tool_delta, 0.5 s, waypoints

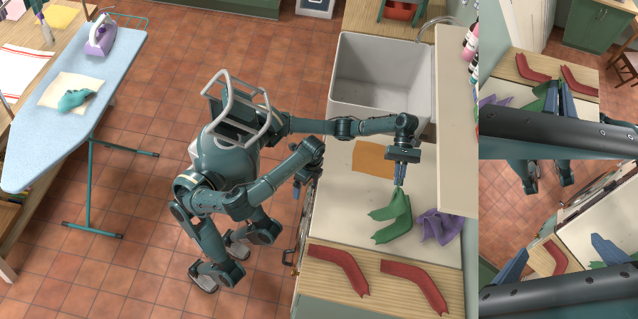R 240 1353 942, 0 100 0, 61 0 79, 110. L 554 1315 927, -15 57 -81, -98 0 18, 5. Base. Camera 2458, 0 79 61, 100 0 0

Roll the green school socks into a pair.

R500500500 L525491548500501500501 B500500500
